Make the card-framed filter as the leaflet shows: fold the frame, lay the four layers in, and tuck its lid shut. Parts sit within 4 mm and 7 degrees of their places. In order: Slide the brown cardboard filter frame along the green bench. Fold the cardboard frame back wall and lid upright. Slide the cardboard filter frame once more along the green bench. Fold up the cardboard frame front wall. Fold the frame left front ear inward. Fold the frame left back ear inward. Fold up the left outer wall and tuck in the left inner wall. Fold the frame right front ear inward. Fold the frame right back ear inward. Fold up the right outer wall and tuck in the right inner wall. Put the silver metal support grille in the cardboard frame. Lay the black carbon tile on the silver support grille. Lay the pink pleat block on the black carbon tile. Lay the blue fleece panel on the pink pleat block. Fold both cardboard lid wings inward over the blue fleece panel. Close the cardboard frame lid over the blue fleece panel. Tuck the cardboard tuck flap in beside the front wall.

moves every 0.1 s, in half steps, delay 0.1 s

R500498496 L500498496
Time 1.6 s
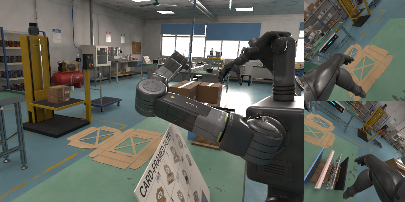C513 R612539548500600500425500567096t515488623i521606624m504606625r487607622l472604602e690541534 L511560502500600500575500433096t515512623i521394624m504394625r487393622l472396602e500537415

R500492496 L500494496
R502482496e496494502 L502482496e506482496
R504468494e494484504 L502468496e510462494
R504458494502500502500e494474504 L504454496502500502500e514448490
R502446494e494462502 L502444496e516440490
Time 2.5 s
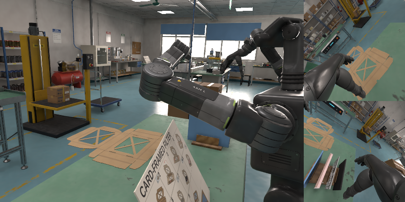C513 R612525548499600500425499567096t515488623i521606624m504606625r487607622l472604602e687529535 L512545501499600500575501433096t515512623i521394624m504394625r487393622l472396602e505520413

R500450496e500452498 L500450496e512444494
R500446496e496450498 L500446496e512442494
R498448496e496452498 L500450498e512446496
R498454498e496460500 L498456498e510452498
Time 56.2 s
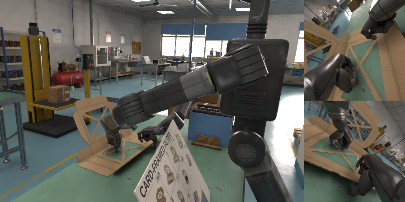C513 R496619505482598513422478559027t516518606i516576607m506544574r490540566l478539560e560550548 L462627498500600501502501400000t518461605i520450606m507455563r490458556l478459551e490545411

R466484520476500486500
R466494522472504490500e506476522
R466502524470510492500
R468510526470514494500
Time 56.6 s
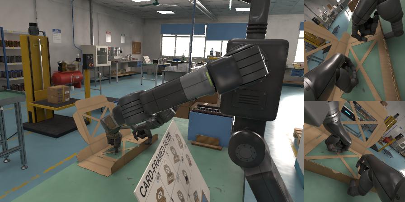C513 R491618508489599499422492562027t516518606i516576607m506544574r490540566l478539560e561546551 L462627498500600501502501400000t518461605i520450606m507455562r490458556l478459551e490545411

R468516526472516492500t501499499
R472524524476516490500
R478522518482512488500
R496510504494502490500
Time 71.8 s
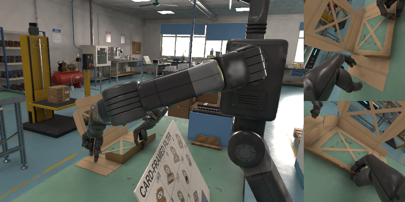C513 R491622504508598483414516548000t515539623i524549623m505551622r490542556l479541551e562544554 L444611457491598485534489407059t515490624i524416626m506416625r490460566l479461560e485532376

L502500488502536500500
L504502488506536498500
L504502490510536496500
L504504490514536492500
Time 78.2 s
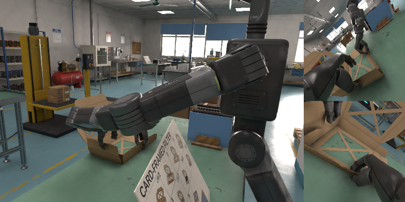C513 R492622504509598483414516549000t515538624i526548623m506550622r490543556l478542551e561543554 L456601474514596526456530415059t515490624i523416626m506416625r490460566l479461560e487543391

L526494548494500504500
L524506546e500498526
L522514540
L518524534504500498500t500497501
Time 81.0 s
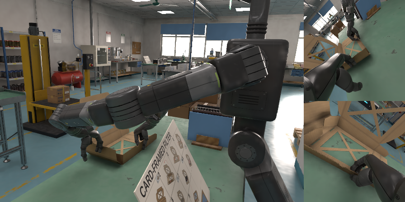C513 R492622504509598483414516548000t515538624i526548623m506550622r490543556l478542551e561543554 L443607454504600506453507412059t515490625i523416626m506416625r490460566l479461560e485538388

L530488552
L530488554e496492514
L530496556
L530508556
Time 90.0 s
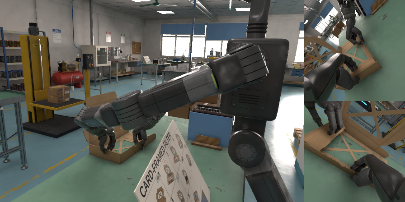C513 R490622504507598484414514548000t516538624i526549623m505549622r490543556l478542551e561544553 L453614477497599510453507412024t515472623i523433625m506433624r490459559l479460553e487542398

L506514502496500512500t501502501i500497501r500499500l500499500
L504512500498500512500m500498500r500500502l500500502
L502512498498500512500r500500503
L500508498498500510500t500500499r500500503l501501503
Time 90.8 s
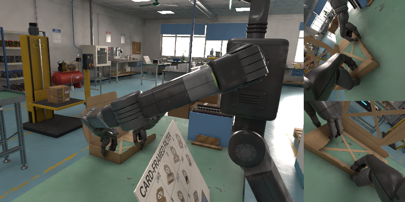C513 R490622504507598483414514548000t516538624i526549623m505549622r490543556l478542551e561544553 L454617477487599507452500412031t515476624i523430626m506430625r490459563l479460557e487542396

Li501498500r500500502l500500502
Lr500500501
hold
R500500500500500500500
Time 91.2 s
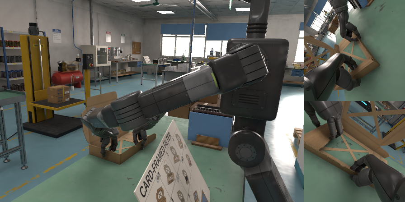C513 R490622504507598484414514548000t516538624i526549623m505549622r490543556l478542551e561544553 L454617477487599507452500412035t515478624i524428625m506428626r490460566l479461559e487542396

hold
hold
hold
Li499500500
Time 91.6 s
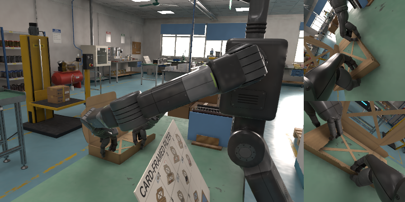C513 R490622504507598484414514548000t516539624i526549623m505550623r490543556l478542551e561544553 L453617477487599507452500412035t515478624i524428625m506428626r490460566l479461559e487542395

hold
R502510500 L500504496502500506500
R502516500 L500510494506500510500
L500514490508500512500
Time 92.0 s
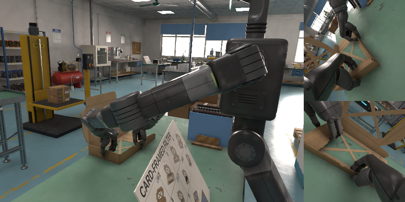C513 R490622504507598484414514548000t516538624i526549623m505550622r490543556l478542551e561544553 L453618477484598509452500412036t515478624i523427625m506428626r490460566l479461559e487543394

R504516500 L498514492506500512500t500497500m500504500
L498510494t500496500m500505500
L498506496496502506500t500496500m500506500
R504516500 L498500498494500504500t500496500m501499500
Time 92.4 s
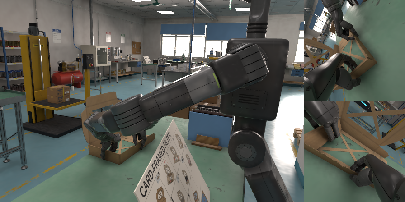C513 R490622504506598484413514548000t516538624i526549623m505549622r490543556l478542551e561544553 L453620476478597511452499412031t515475624i523427625m506431626r490460566l479461559e488544391

L498498498494500504500t500497500
L498500498494500502500t500497500
L498500496494500502500t500497501
L498500498494500502500t500497501
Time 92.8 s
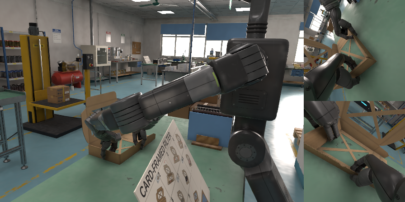C513 R490622504506598484413514548000t516538624i526549623m505549622r490543556l478542551e561544553 L453620475476597507452495413028t515472624i523427626m507429626r490460566l479461559e487543392

L498498498494500504500t500496500
Lt500494500
L500500498496500504500t500494500
Lt500495500
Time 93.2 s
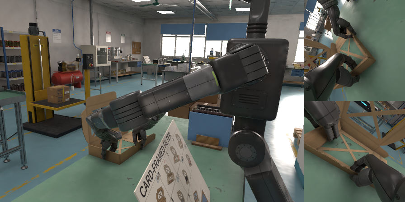C513 R490622504506598484413514548000t516538624i526549623m505549622r490543556l478542551e561544553 L452620475474597504452491413024t515466625i523426626m507429626r490460566l479461559e487542392

L498500498498500500500t500495500
Lt501491497i500506499m499506498
L500498500502500498500t502478490i499513497m499513495r500500498l500500498
L500498498510500494500t504467481i498520494m499520492r500500497
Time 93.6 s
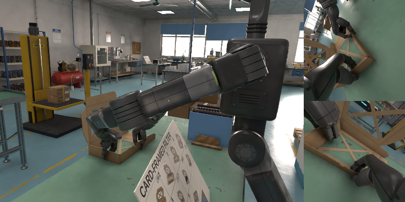C513 R490622504506598484413514548000t516538624i526549623m505549622r490543556l478542551e561544553 L452620474474596503452490413014t515461624i523430625m506432625r490460565l479461559e486541392

L500496498518500490500t505467481l501500497
L500496498524500488500t505467481m499517493r500500497
L502494502526500486500t505470483r500500497l501499498
L504494504526500486500t505472484i500507498m500510496l500500498
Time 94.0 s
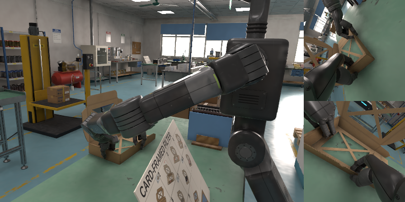C513 R490622504506598484414514548000t516538624i526548623m505549622r490543556l478542551e561544553 L451620473481597516452505412001t515455621i522439622m505439622r490460561l479460556e489546389

L504494504520500488500m500510496r500500497l500500498
L506494508504502498500l500500498
L508496512486502506500i499508497r500499497l500499498
L508496514476502512500m499512494l500499498e482464514
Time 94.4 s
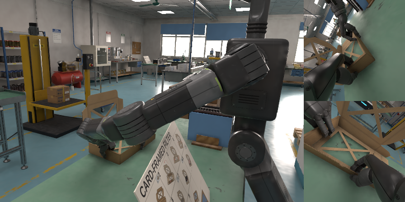C513 R490622504506598484414514548000t516538624i526548623m505549622r490543556l478542551e561544553 L451620473484596522452512413001t515455621i523439623m506439623r491460559l479460554e490548388

L510498514474500514500r499499498l500499498
L510498514474500514500
L510498514476500514500m500511495r499499499l500499499
L508498512484500510500
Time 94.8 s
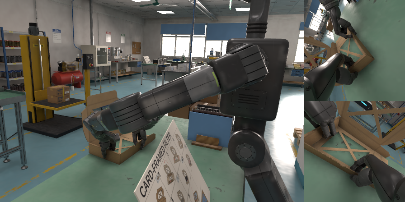C513 R490622504507598484414514548000t516538624i526548623m505549622r490544556l478542551e561544553 L451620474474596503452490413001t515455622i523439623m506439623r490458557l478459551e486541392

hold
hold
L508498508502502498500
L506496506510502494500
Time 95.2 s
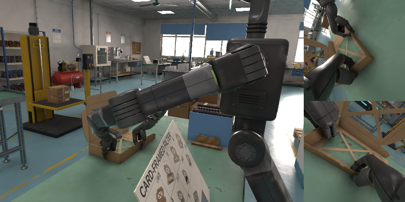C513 R490622504507598484414514548000t516538624i526548623m505549622r490544556l478542551e561544553 L451620474472596500453486413001t515455622i523439623m506440623r490458556l478458551e486540393

L506496504518500488500
L506496504526500484500
L504496502528500484500
L504494502528502484500
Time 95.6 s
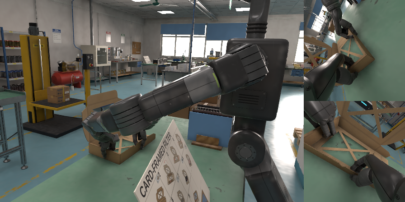C513 R490622504507598484414514548000t516538624i526548623m505549622r490543556l478542551e561544553 L451620474479597512452500412001t515455622i523439623m506439623r490458556l478458551e487543390

L504494504526502486500
L506496508508500496500
L508498512490500506500e490482506
L510496514478500512500
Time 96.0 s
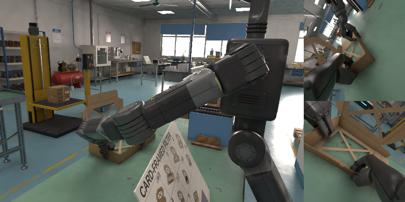C513 R490622504506598484414514548000t516538624i526548623m505549622r490543556l478542551e561544553 L451620473484596522452512413001t515455622i523439623m506439623r490458556l478458551e490548388

L510496514474500514500
L510498514472500514500
L510498514474502514500
L510498512484502510500
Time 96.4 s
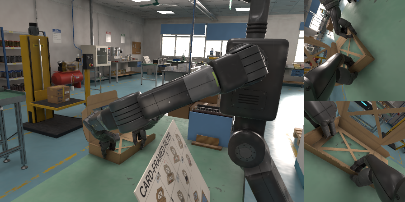C513 R490622504507598484414514548000t516538624i526548623m505549622r490544556l478542551e561544553 L451620474474596503452490413001t515455622i523439623m506440623r490458556l478458551e486541392

hold
L508498508498500500500
hold
hold
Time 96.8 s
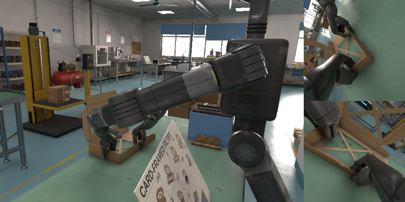C513 R490622504507598484414514548000t516538624i526548623m505549622r490544556l478542551e561544553 L451620474472596500453486413001t515455622i523439623m506440623r490458556l478458551e486539393

L506498506510500494500t503472484m499510496r500499499
L506496504520500488500
L506496502528500484500
L504494502528502484500
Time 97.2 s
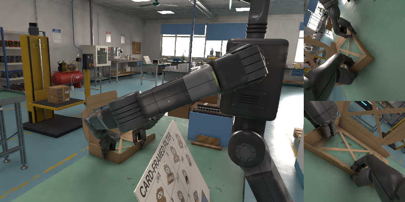C513 R490622504507598484414514548000t516538624i526548623m505549622r490543556l478542551e561544553 L451620474478597510452498412001t515455622i523439623m506439623r490457556l478458551e487543390

L504494502528502484500
L504494504526502486500
L506496506510500496500
L506498510490500506500e490480506
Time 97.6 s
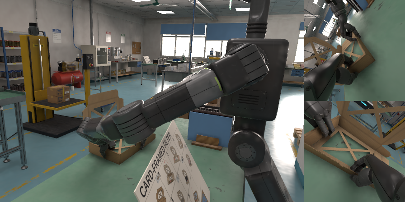C513 R490622504506598484414514548000t516538624i526548623m505549622r490543556l478542551e561544553 L451620473485596524452514413001t514455622i523439623m506439624r490457556l478458551e490548388

L508496514476500512500
L510498514472500514500
L510498514472500516500
L510498514474502514500
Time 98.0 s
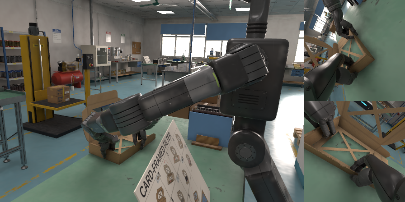C513 R490622504507598484414514548000t516538624i526548623m505549622r490544556l478542551e561544553 L451620474477597509452497412001t514455622i523439623m506439623r490457556l478458551e487543390

L510498512484502510500
hold
hold
hold
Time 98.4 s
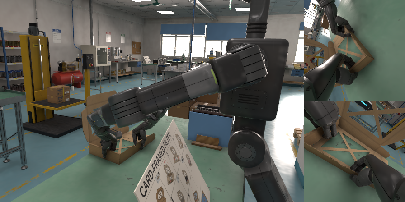C513 R490622504507598484414514548000t516538624i526548623m505549622r490544556l478542551e561544553 L451620474472596500452486413001t515456622i523439623m506440623r490457556l478458551e485539393

L506496506510500494500
L506496504520500488500
L504496502526500484500
L504494502528502484500
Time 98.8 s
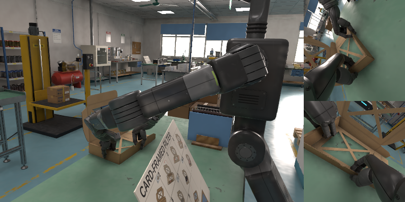C513 R490622504507598484414514548000t516538624i526548623m505549622r490544556l478542551e561544553 L451620474477597510452498412001t514455622i523439623m506440623r490457556l478458551e487543390

L504494502528502484500
L504496504526500486500
L506496506508500496500t505472484m500511494
L508496510490500506500
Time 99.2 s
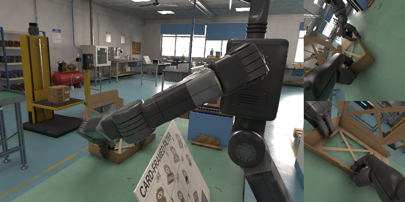C513 R490622504506598484414514548000t516538624i526548623m505549622r490543556l478542551e561544553 L451620473485596523453514413001t514455622i523439623m506439624r490457556l478458551e490548388

L508496512476502512500e482464514
L510498514474502514500
L510498514472502514500
L510500512474500514500
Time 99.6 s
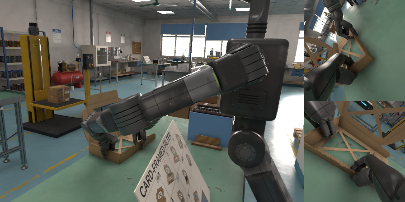C513 R490622504506598484414514548000t516538624i526548623m505549622r490544556l478542551e561544553 L451620474476597507452495413001t515455622i523439623m506439623r490457556l478458551e487541391

L510498510482500510500
hold
L508498508
hold
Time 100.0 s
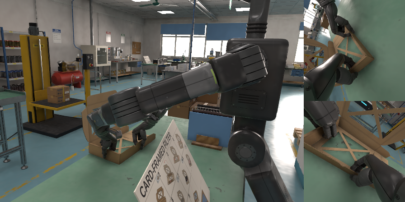C513 R490622504507598484414514548000t516538624i526548623m505549622r490544556l478542551e561544553 L451620474472596500453486413001t515455622i523439623m506440623r490457556l478458551e485539393

hold
L506496506510502494500
L506496504520502488500
L506496502528500484500
L504496502528500484500
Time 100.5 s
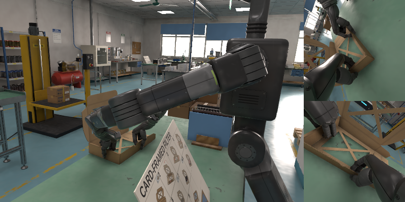C513 R490622504507598484414514548000t516538624i526548623m505549622r490544556l478542551e561544553 L451620474475597505452492413001t515455622i523440623m506440623r490457556l478458551e486541392

L504496502530500484500
L504494502526502486500
L506496506508500496500
L508496510490500506500e490480504
